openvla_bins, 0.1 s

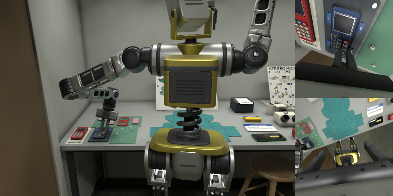R 258 -341 1131, 3 95 31, 98 3 -17, 110. L -236 179 1262, -22 97 6, 97 22 0, 12. Base. Camera 589, -3 -95 -31

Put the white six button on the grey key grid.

128 128 128 128 128 128 255 128 129 128 132 128 127 22 128 128 128
